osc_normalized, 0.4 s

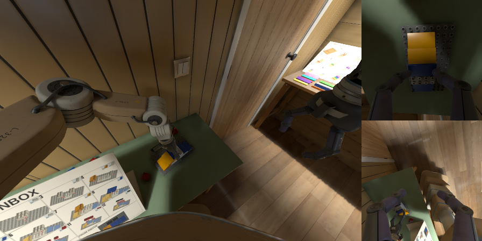R 278 -318 341, 0 0 -100, -99 -17 0, 67, tips 0 -42 146, 0 41 146. L 383 42 66, 9 -11 -99, 77 64 0, 44, tips 0 31 146, 0 -30 146. Base. Head 0 48. Camera 97 -2 624, 67 0 -74, 0 -100 0

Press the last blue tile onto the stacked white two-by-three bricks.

[0.000, 0.000, 0.000, 0.000, 0.000, 0.000, -0.06, 0.000, 0.000, 0.000, 0.000, 0.000, 0.000, 0.000, 0.001, 0.078, 0.000, 0.000, 0.000, -0.13, 0.000, 0.054, 0.002, 0.000, -0.059, 0.001, 0.000, 0.000, 0.000, 0.000, 0.000]
